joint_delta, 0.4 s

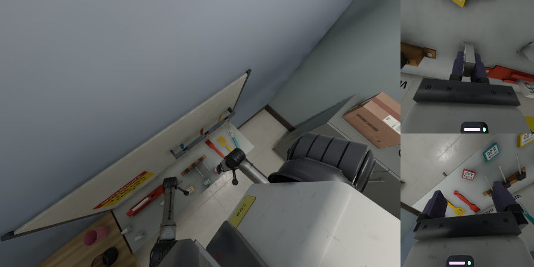R joints -38 -3 6 120 13 -87 26, 139 -217 209, -6 22 -97, 57 81 14, 94. L joints 10 3 -47 55 11 -60 39, 330 64 41, 0 0 -100, 3 100 0, 18. Torso joints 746. Base. Camera 197 -42 1036, 24 -27 -93, -75 -66 0

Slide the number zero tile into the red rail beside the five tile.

L489515500548501476500482 B500500500
